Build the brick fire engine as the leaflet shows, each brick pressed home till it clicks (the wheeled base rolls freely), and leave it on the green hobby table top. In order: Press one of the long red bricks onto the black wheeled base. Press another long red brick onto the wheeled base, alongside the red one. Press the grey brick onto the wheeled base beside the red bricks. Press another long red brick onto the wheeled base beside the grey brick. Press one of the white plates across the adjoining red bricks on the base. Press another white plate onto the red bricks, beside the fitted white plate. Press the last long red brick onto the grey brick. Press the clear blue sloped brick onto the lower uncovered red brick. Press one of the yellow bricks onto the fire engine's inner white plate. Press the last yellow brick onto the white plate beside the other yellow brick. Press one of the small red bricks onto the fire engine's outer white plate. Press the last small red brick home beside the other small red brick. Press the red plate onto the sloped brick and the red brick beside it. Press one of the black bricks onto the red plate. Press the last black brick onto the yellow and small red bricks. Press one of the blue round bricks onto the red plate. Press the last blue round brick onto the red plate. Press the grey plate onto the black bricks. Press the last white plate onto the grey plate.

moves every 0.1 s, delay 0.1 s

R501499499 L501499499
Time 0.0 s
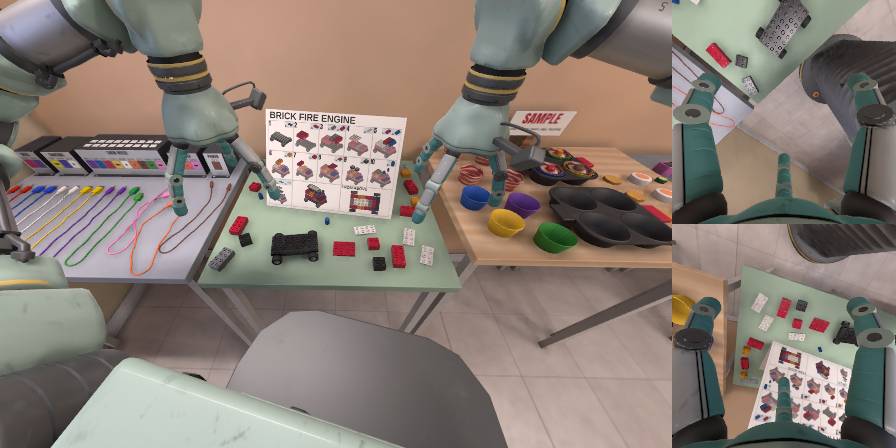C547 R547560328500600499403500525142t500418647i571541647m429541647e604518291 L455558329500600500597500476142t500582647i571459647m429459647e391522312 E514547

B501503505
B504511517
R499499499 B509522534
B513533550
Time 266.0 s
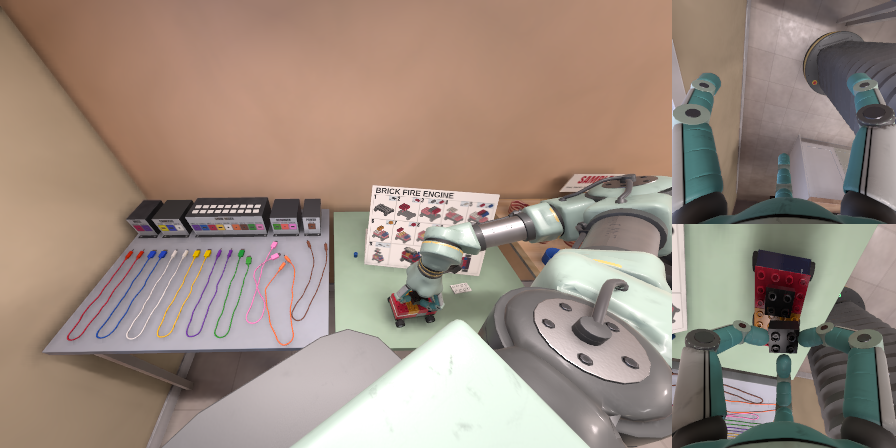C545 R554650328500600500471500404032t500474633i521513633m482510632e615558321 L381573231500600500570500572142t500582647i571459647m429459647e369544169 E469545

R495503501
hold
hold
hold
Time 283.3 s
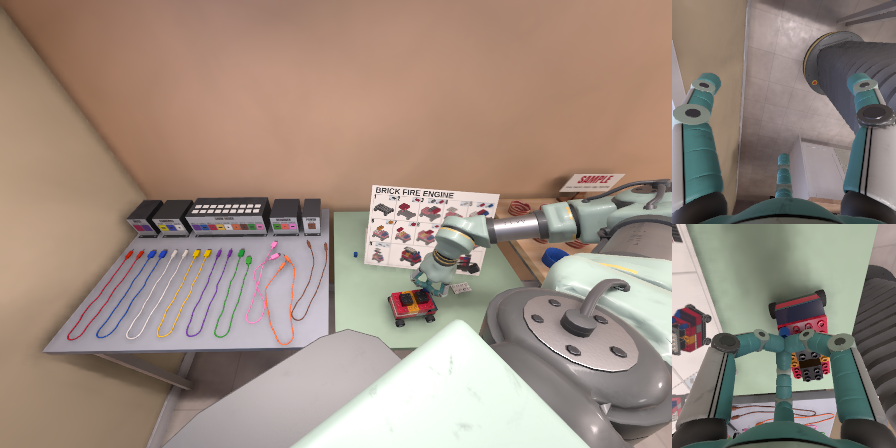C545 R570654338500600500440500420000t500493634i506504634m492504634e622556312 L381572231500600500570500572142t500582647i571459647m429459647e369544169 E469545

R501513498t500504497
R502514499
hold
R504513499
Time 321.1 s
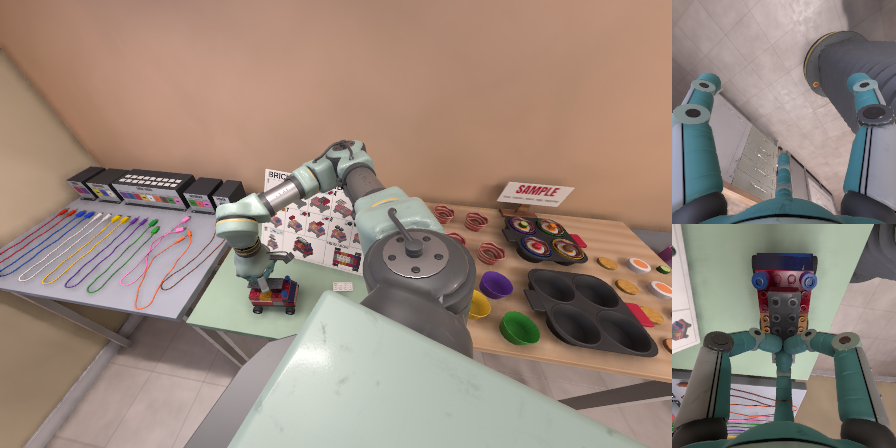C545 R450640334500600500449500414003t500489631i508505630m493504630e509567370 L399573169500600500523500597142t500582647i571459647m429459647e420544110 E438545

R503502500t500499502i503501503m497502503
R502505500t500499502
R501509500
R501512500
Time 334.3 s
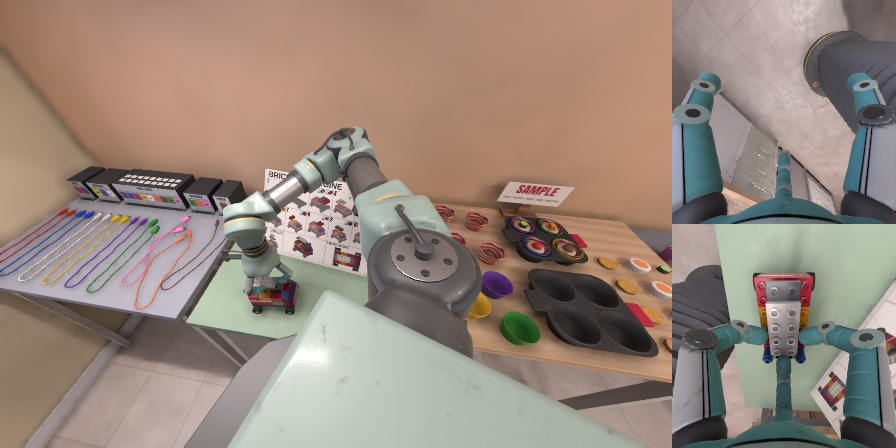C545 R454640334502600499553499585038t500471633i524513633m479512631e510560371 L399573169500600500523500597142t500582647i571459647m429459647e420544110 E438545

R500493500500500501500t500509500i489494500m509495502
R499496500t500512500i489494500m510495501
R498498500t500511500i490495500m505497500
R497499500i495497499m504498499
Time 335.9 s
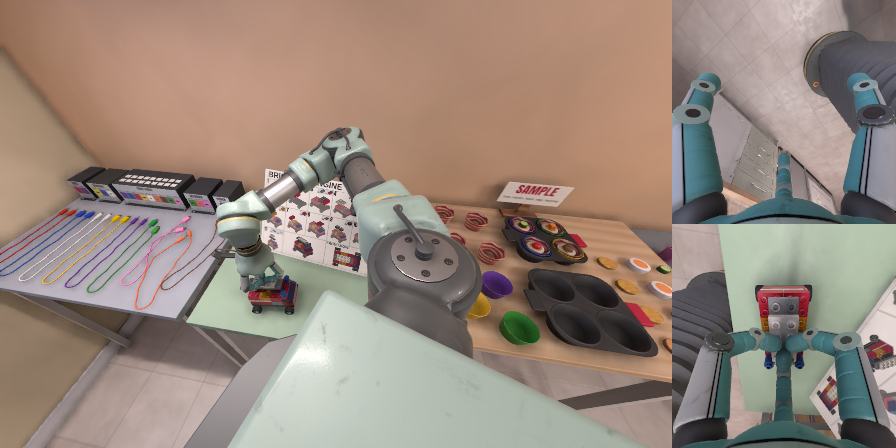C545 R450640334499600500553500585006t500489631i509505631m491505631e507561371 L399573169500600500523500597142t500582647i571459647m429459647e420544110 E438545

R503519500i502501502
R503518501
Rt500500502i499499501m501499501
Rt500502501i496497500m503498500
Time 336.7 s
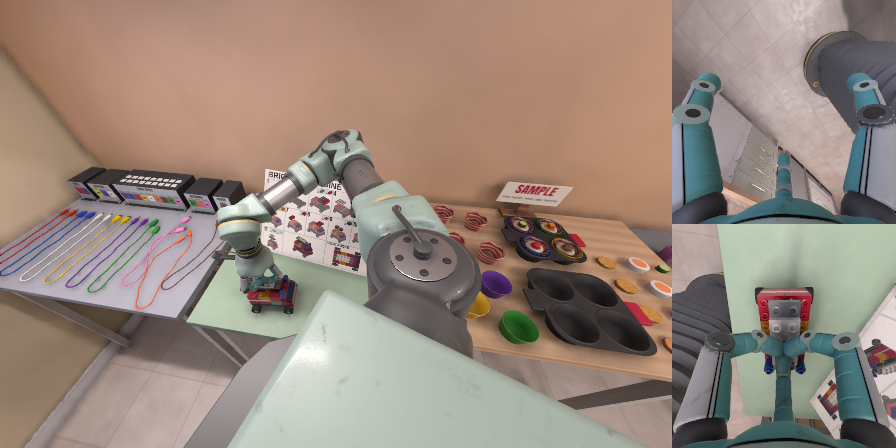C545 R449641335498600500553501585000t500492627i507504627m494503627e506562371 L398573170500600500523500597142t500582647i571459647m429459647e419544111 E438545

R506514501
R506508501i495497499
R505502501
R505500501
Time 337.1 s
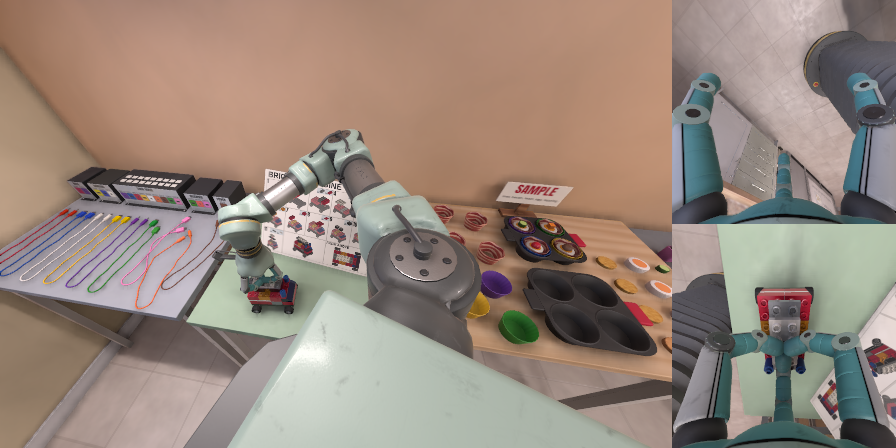C545 R449641335499600500553500585000t500492628i506504628m494503627e507562371 L398573170500600500523500597142t500582647i571459647m429459647e419544111 E438545

R503498501t500502501m505498499
R503494501t500500501i498499500m502500500
R503489500500499500500t500495502i504502502m496503502
R503484498500495500500t500485504i515508503m486509504
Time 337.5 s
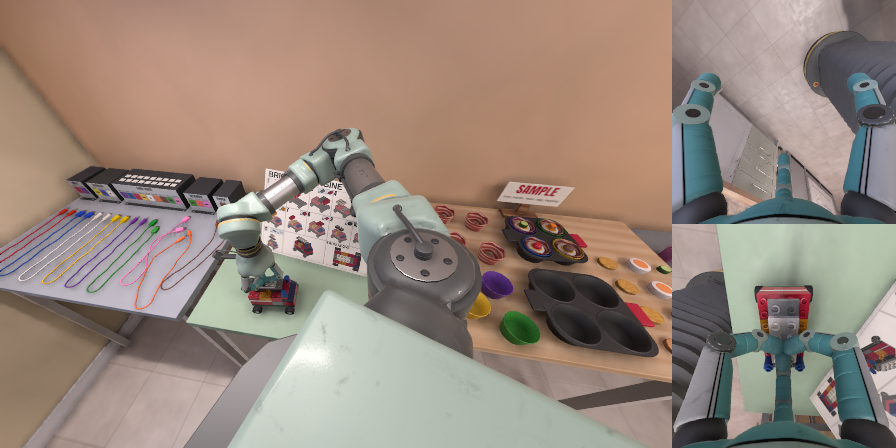C545 R450639334500600500553500585001t500490630i507504630m493503629e507561371 L399573169500600500523500597142t500582647i571459647m429459647e420544110 E438545

R502479496500490500500t500478504i520512504m480512504
R503470493500479500500t500479508i525515513m475515513
R503462490500469500500t500474513i521513513m479513513
R504459486500458500500t500472511i522513509m478513509
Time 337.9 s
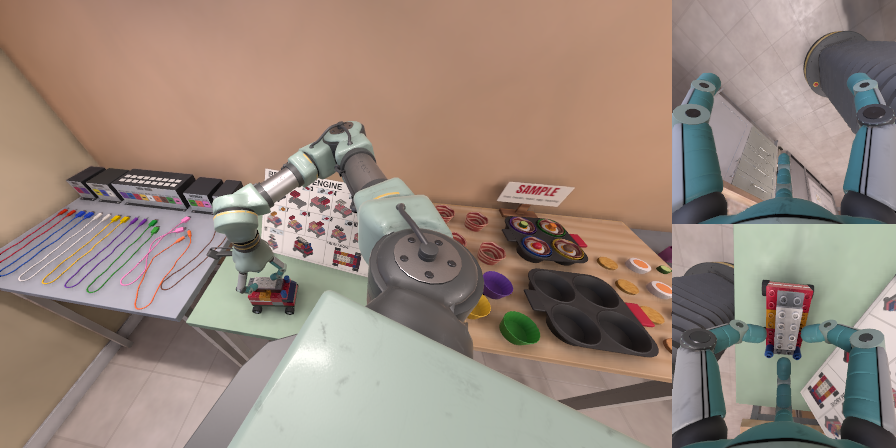C545 R451631332500600500535500594060t500463641i533519642m467519642e507555371 L399573169500600500523500597142t500582647i571459647m429459647e420544110 E438545

R504463483500452500500t500479506i519511505m481511505
R505474482500448500500i513507502
R505485482500447500500m493504501e487480496
R505494483500446500500t500497500
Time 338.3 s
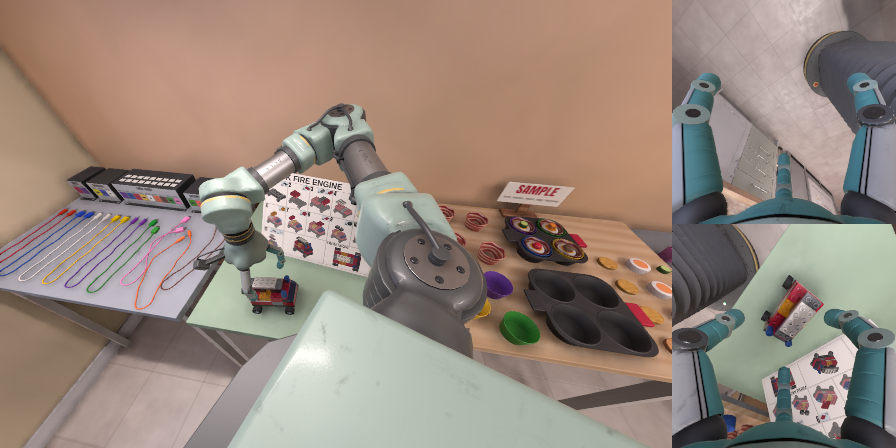C545 R452621327500600500478500598101t500442647i551529647m449530647e505547371 L399573169500600500523500597142t500582647i571459647m429459647e420544110 E438545

R505498483500447500500t500498500
R505499484500451500500
R504499485500456500500
R503499489500467500500
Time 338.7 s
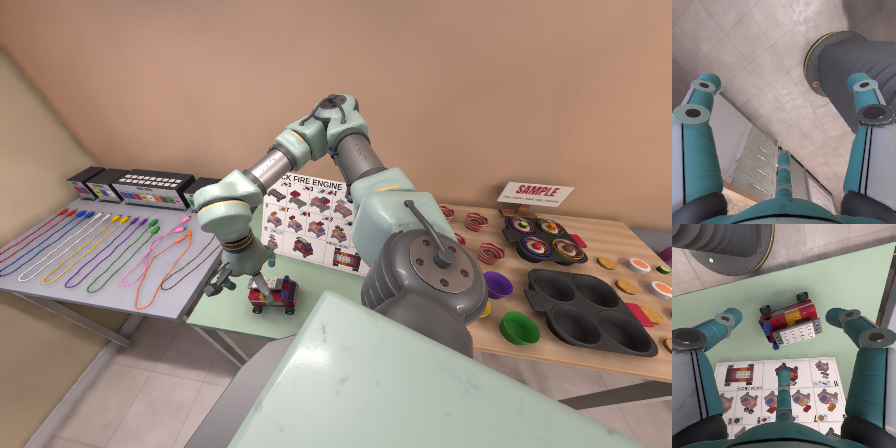C545 R453621321500600500428500569104t500440647i552530647m448530647e501544369 L399573169500600500523500597142t500582647i571459647m429459647e420544110 E438545

R503499493500478500500
R502499496500489500500
R501499498500495500500
hold
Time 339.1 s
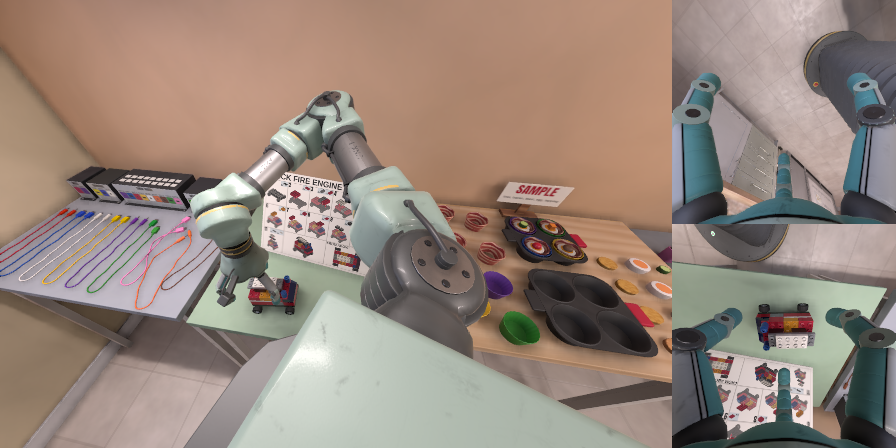C545 R454621319500600500415500553104t500440647i552530647m448530647e499542369 L399573169500600500523500597142t500582647i571459647m429459647e420544110 E438545

hold
hold
hold
hold
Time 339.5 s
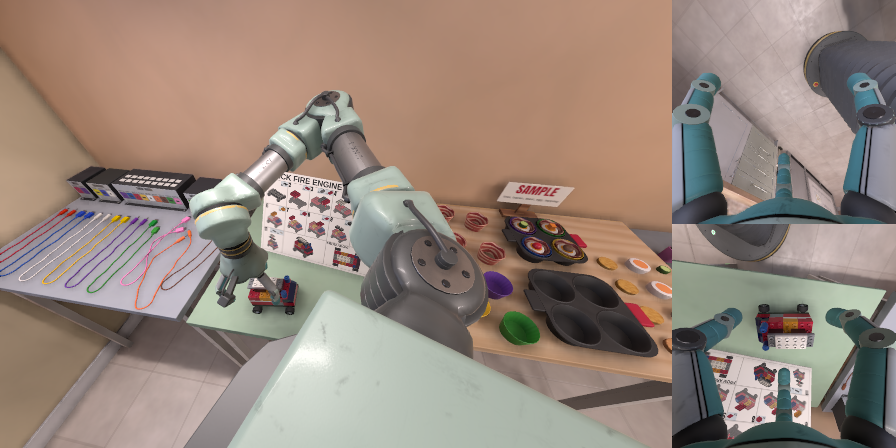C545 R453621319500600500415500553104t500440647i552530647m448530647e499542369 L399573169500600500523500597142t500582647i571459647m429459647e420544110 E438545

hold
hold
hold
hold
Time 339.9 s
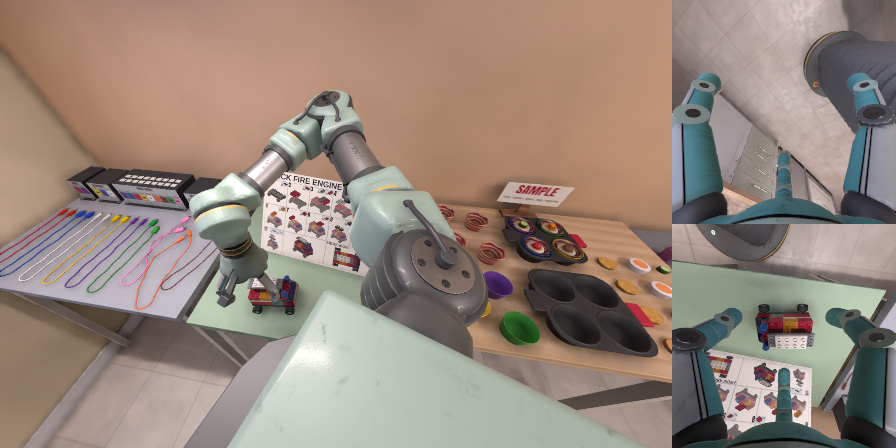C545 R453621319500600500415500553104t500440647i552530647m448530647e499542369 L399573169500600500523500597142t500582647i571459647m429459647e420544110 E438545

done
